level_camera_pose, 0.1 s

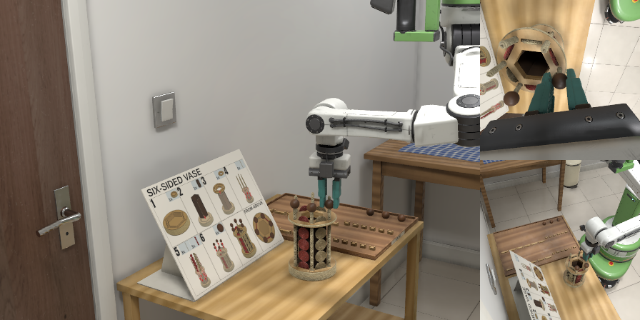R 206 571 1549, 0 100 0, 94 0 -34, 23. Base. Camera 774, -1 28 96, 100 3 0
R551643637500600500594500466023 B500500500

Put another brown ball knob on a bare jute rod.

R551643637500600500594500466038
